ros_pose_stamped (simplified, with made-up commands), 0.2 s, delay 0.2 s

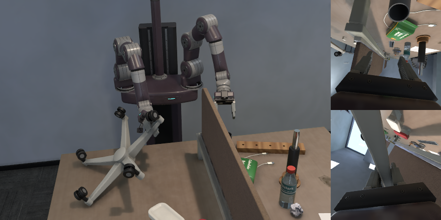R 588 -10 241, 97 23 -5, -20 74 -64, 31. L 433 332 219, 83 -3 -56, 4 100 1, 72. Base. Camera 2008 120 1146, -87 -4 -49, -2 100 -5
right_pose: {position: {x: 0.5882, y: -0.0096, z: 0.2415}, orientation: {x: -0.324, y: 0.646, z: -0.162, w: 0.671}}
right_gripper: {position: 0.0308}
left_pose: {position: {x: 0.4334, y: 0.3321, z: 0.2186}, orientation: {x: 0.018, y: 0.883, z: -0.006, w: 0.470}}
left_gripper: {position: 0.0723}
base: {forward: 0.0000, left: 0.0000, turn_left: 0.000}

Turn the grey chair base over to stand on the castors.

right_pose: {position: {x: 0.6035, y: -0.0368, z: 0.3411}, orientation: {x: -0.223, y: 0.682, z: -0.059, w: 0.694}}
right_gripper: {position: 0.0204}
left_pose: {position: {x: 0.4795, y: 0.4227, z: 0.2018}, orientation: {x: -0.040, y: 0.880, z: 0.029, w: 0.472}}
base: {forward: -0.0001, left: 0.0000, turn_left: 0.000}
